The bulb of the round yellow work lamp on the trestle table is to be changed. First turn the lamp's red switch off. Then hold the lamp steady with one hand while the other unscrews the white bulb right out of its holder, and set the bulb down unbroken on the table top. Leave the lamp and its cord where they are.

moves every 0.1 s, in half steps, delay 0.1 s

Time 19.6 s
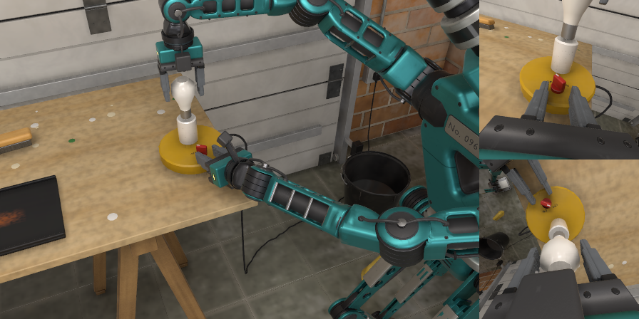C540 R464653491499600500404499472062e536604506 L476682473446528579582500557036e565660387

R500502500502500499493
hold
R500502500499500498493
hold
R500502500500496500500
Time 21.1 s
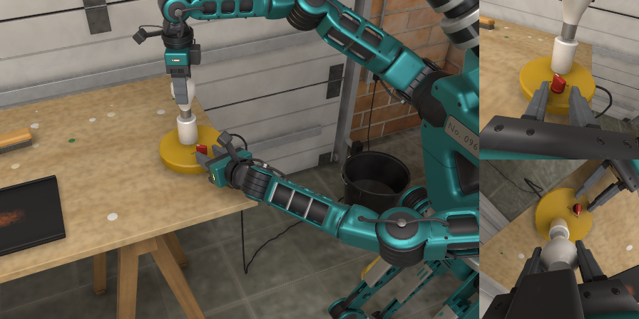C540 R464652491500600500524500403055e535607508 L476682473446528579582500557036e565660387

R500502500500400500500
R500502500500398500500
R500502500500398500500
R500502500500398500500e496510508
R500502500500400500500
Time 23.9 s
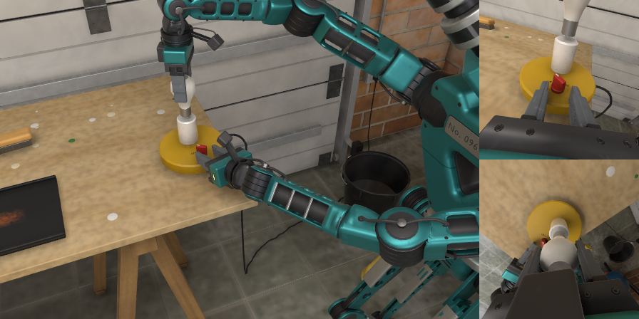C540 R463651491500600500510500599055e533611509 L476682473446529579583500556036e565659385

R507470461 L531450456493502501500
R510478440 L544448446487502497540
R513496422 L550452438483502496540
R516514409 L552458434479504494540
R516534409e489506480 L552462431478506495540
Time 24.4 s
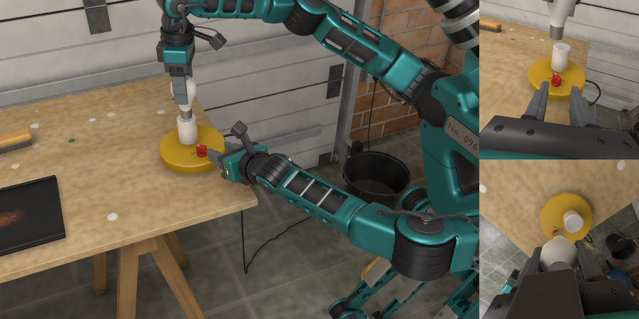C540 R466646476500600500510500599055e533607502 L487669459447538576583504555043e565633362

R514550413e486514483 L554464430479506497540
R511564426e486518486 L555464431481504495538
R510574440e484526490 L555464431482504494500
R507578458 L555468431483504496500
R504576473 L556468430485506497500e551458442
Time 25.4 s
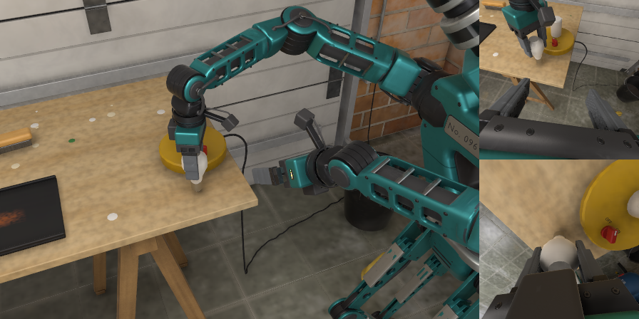C540 R471678452500600500510500599055e527617499 L518651420455561565587513547094e592608331

R498510501 L521488472496502498500
L511494488
L502498496
hold
hold
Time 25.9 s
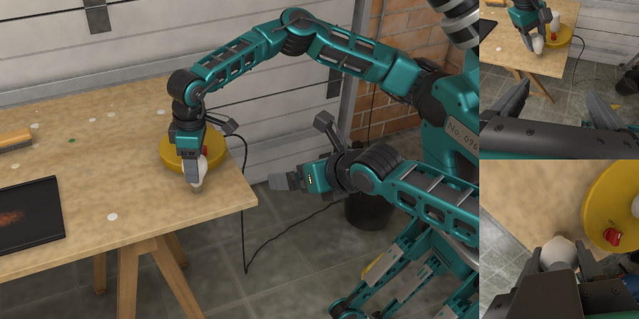C540 R471678452500600500510500599055e527618499 L521649416456563564588513547094e596607328

R500500500
hold
hold
hold
R500500500500500500520
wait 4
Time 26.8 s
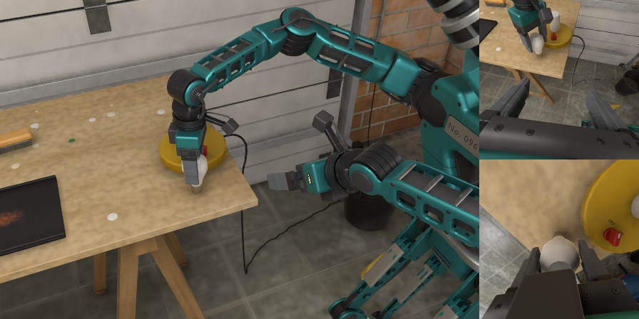C540 R471678452500600500510500599073e527617499 L521649416456563564588513546094e596608328

hold
R500500500500500500519
R500484500
R501464502
R504440502
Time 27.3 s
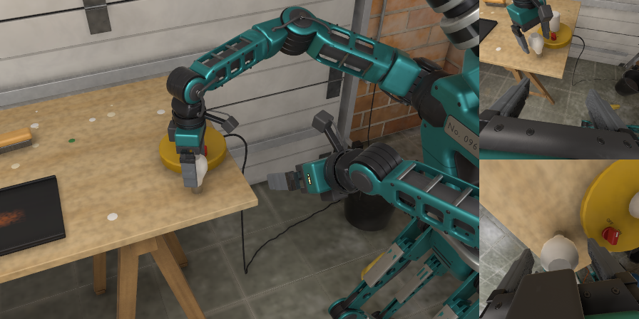C540 R471673453500600500510500599094e528616499 L521649416456563564588513546094e596608328

R508424501
R514418501e510474500
R518420503e511478504
R524428506
R530440509
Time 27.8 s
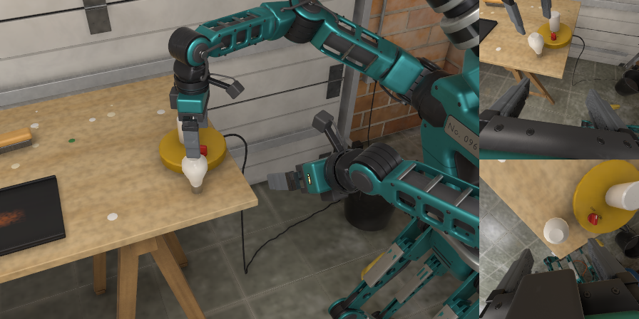C540 R475653453499600500510500599094e532608500 L521649416456563564588513546094e596608328

R529458507
R525474505
R515488503
hold
hold
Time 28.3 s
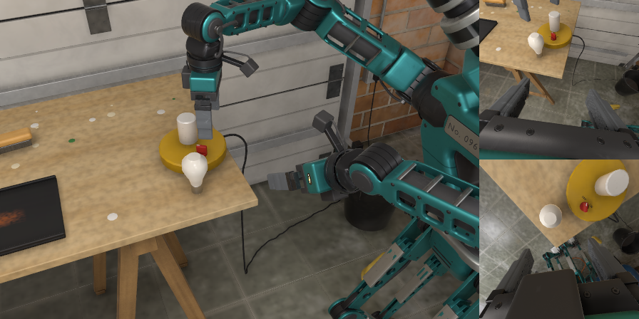C540 R480646455499600500510500599094e534605504 L521649416456563565588513546094e596608328

hold
hold
hold
hold
hold
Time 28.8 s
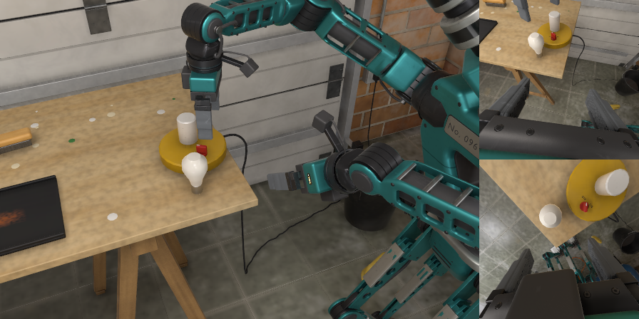C540 R480646455500600500510500599094e534605503 L521649416456563564588513546094e596608328

hold
hold
hold
hold
hold
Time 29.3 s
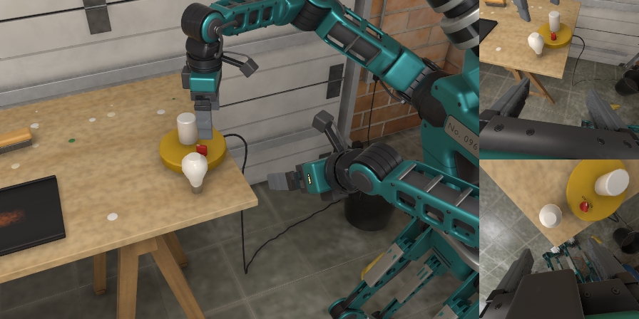C540 R480646455500600500510500599094e534605503 L521649416456563564588513546094e596608328

done
